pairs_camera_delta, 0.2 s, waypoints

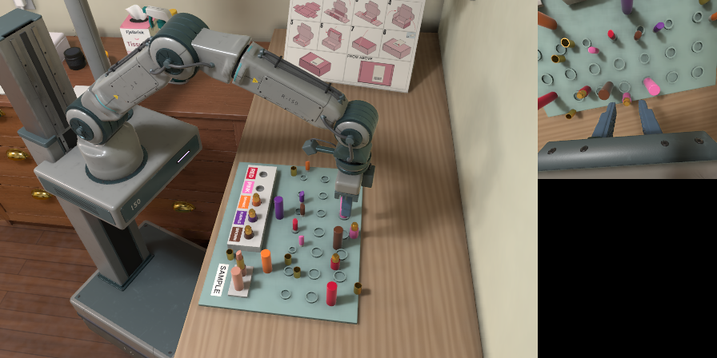R 171 53 1038, 5 68 73, 28 -71 65, 34. Camera 912, -6 -69 -72

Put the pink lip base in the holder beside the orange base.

position x=+20 y=+30 z=+20 rotation rx=-0.6 ry=+0.3 rz=+0.0
